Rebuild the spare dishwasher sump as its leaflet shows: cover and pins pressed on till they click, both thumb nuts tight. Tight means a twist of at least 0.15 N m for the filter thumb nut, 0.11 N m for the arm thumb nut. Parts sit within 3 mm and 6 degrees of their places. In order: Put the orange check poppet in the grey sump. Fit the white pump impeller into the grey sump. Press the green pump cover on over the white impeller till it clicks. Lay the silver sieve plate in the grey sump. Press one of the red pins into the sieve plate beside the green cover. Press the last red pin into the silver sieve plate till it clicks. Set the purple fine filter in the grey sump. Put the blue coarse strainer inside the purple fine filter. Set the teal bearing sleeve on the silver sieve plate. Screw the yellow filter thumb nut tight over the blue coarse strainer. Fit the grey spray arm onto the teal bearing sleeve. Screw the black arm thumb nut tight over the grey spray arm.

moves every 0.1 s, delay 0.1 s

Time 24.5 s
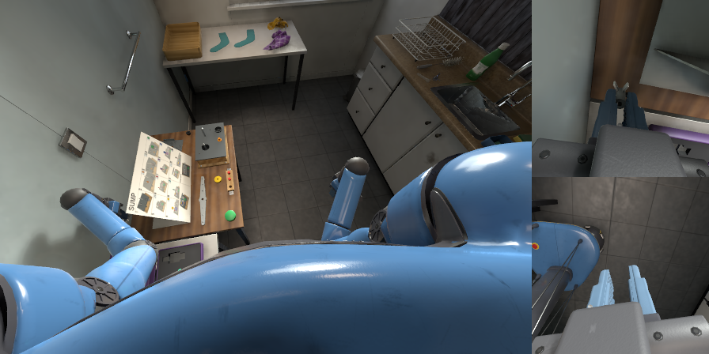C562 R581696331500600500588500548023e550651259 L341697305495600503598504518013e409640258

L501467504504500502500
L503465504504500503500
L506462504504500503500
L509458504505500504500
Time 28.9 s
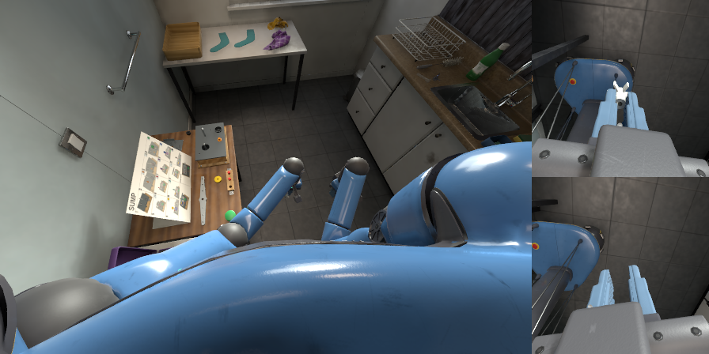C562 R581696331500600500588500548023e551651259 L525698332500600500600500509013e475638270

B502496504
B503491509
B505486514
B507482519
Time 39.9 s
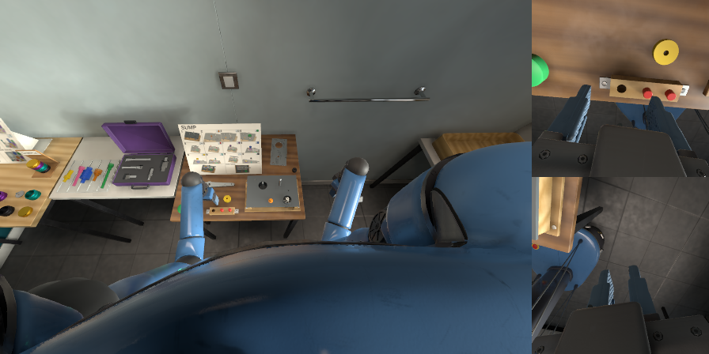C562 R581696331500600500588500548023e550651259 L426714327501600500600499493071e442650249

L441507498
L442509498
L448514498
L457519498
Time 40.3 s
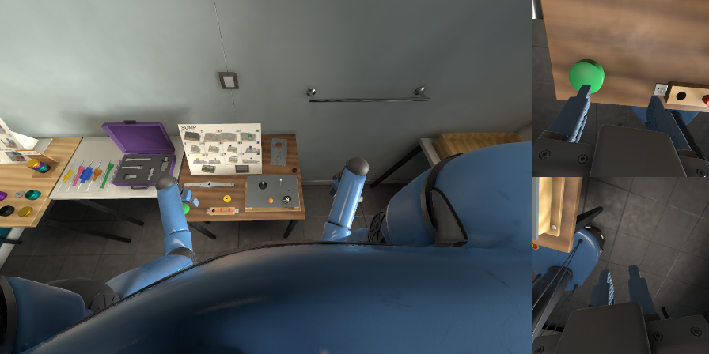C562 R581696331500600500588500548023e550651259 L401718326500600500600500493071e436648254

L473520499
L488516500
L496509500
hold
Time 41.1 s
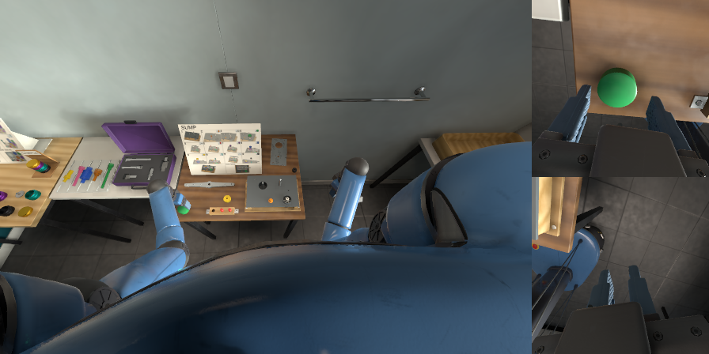C562 R581696331500600500588500548023e550651259 L390727326500600500600500493071e430646259

L498520499
L499517500
L500510500
hold
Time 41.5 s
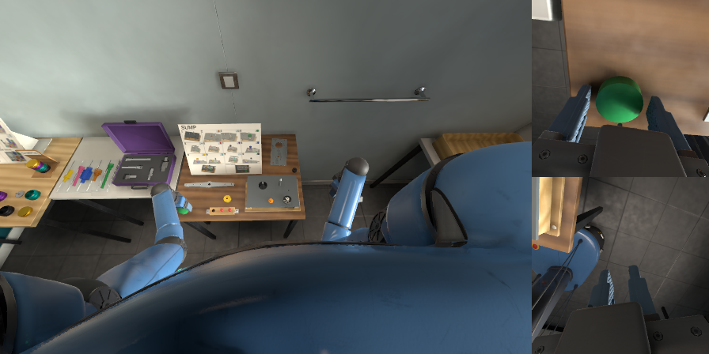C562 R581696331500600500588500548023e551651258 L390735325500600500600500493071e428645262

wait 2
L500500500500500500460
L500500500500500500460
L500499500500500500460
hold
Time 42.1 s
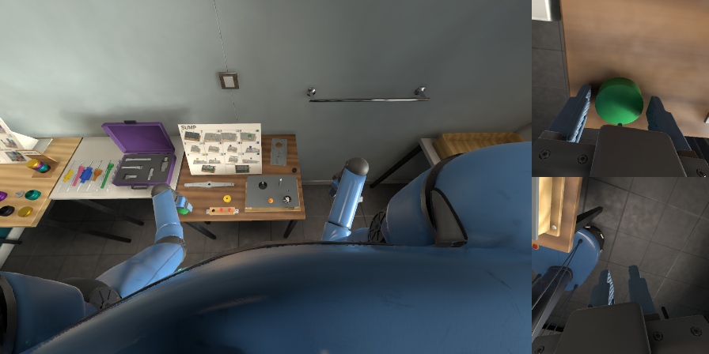C562 R581696331500600500588500548023e550651259 L390735325500600500600500493071e428645262

L500500500
L500500500500500500460
L500498500500500500490
L503490500500500500490
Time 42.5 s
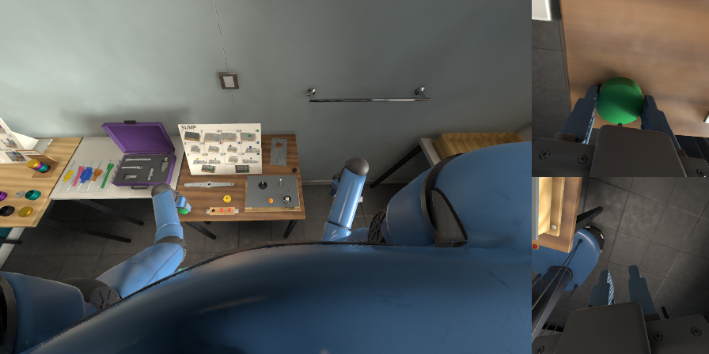C562 R581696331500600500588500548023e550651259 L390735325500600500600500493055e427645263

L508481501500500500490
L523476501
L539476501
L550481502
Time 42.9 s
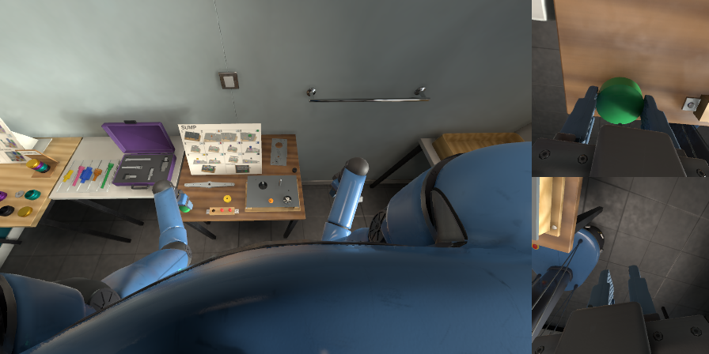C562 R581696331500600500588500548023e551651258 L397726326499600500600501493055e432647258

L556486503
L559490503
L559492502
L559492503
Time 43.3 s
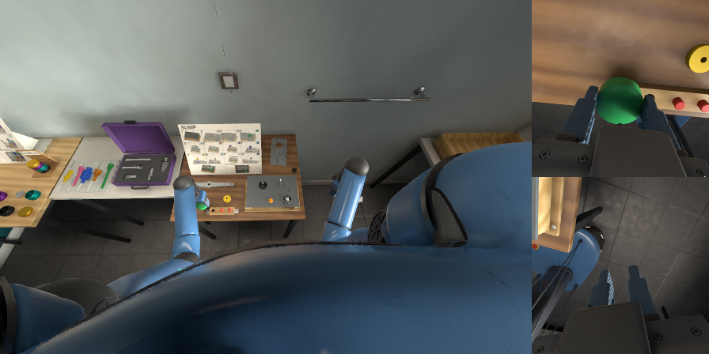C562 R581696331500600500588500548023e550651259 L421720327499600500600501493055e440649251

L559491503
L559491503
L560491503
L560491503
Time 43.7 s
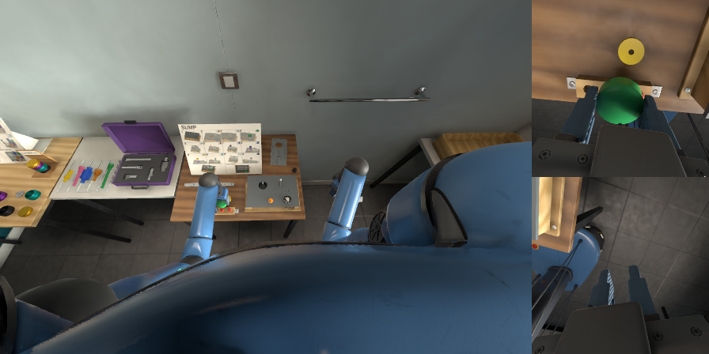C562 R581696331500600500588500548023e550651259 L448716328499600500600501493055e445650249

L559492503
L559492503
L559491504
L560491504
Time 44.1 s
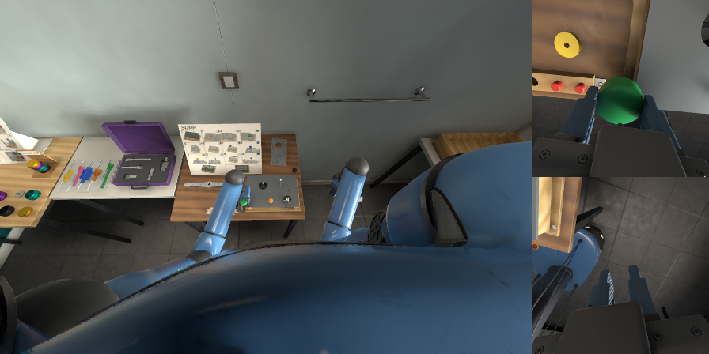C562 R581696331500600500588500548023e550651259 L474713329499600500600501493055e450649252

L560491503
L560491503
L559491503
L559493503
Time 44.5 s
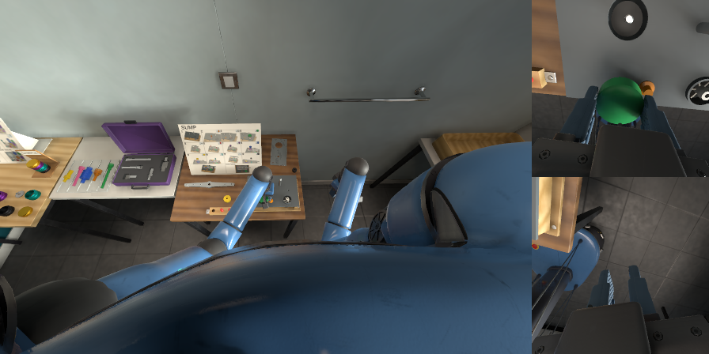C562 R581696331500600500588500548023e550651259 L500709331499600500600501493055e459646260

L557496503
L549503503
L539510502
L523514501
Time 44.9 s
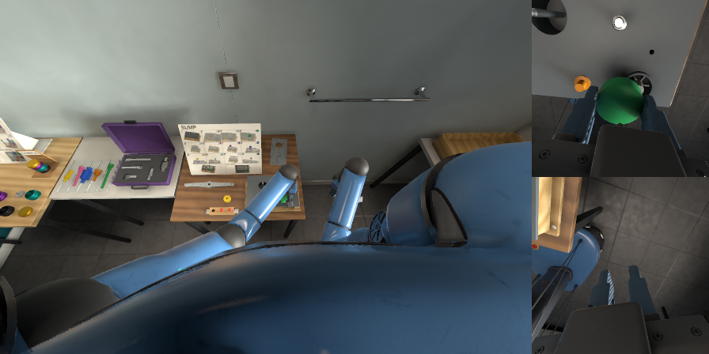C562 R581696331500600500588500548023e550651259 L523709332499600500600501493055e473639270

L510514501
L502509500
hold
hold
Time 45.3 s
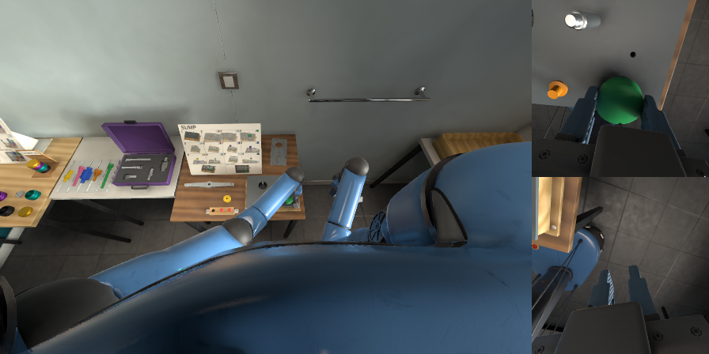C562 R581696331500600500588500548023e550651258 L528714332500600500600500493055e478635273

hold
L500500500
L500502500
L500504500
L500505500
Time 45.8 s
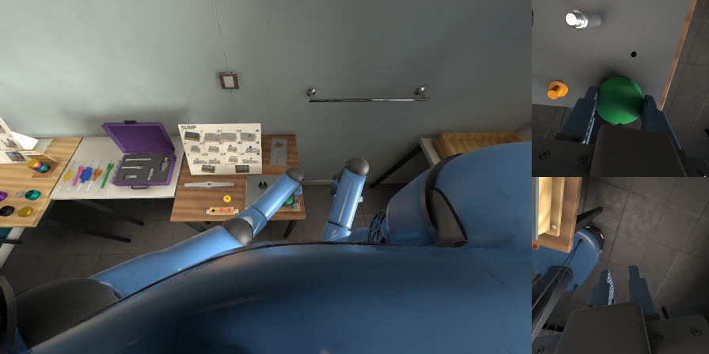C562 R581696331500600500588500548023e550651259 L528714332500600500600500493055e478635273

L500504500
L500504500
L500505500
L499505500
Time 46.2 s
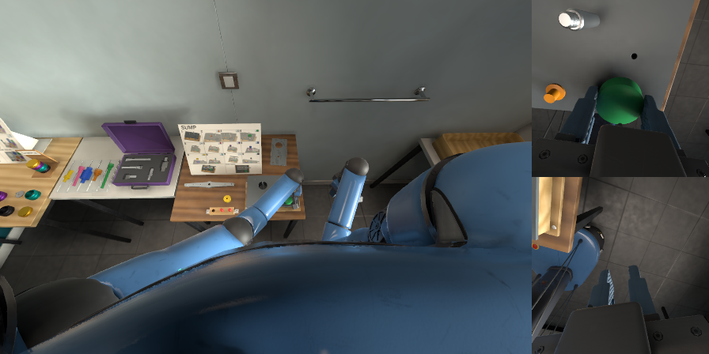C562 R581696331500600500588500548023e550651259 L528716332500600500600500493055e479634274

L499504500
L499505499
L499508499
L499510499500500500500
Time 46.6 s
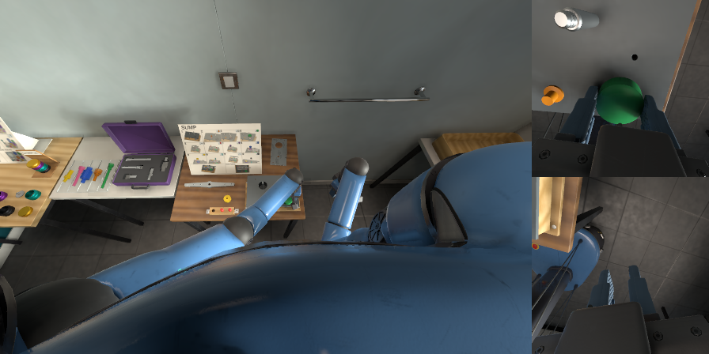C562 R581696331500600500588500548023e550651259 L528717333500600500600500493055e479634275

L498512498
L498513499
L498515498
L500500501
